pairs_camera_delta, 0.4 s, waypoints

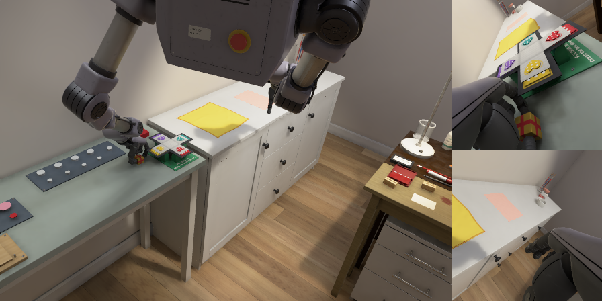R 203 -193 1550, -10 83 55, 36 -49 80, 96, tips 15 -12 123, 26 105 124, 5 106 125, -16 106 122, -40 102 103. L -348 39 1443, -10 83 55, -42 47 -78, 13, tips 15 -25 109, 22 -63 110, 5 -44 65, -12 -41 58, -27 -39 53. Base. Camera 872, 10 -83 -55

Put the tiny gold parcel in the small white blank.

R: position x=+0 y=+0 z=+0 | L: position x=+29 y=-50 z=-15 rotation rx=-0.2 ry=+0.8 rz=+0.6 grip=-13 thumb thumb_x=+1 thumb_y=-7 thumb_z=-2 index index_x=-1 index_y=+10 index_z=-5 middle middle_x=+0 middle_y=-1 middle_z=-3 ring ring_x=+0 ring_y=-1 ring_z=-2 little little_x=+0 little_y=-1 little_z=-2 | base forward=+0 left=+0 turn_left=+0.0
